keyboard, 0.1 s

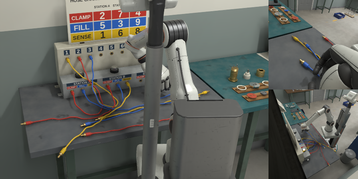R 164 886 1617, 14 94 33, 77 11 -62, 11, tips 24 44 155, 25 90 156, 9 62 105, -14 57 94, -30 56 85. Base. Camera 926, 1 49 87, 100 -2 0

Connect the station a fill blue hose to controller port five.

> d11 s1 k1 e4 l1
